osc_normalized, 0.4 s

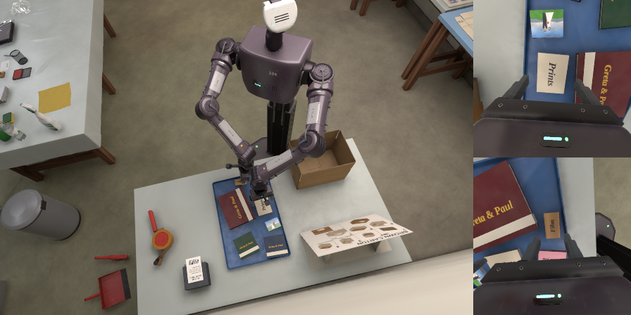R 450 -6 84, 8 -13 -99, -84 -54 0, 48. L 532 154 84, 12 11 -99, 67 -74 0, 94. Base. Camera 919 352 1492, -36 -28 -89, -45 89 -10

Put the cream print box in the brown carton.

[0.006, -0.022, -0.281, 0.000, 0.000, 0.000, 0.18, -0.004, 0.000, -0.277, 0.000, 0.000, 0.000, -0.71, 0.000, 0.000, 0.000]
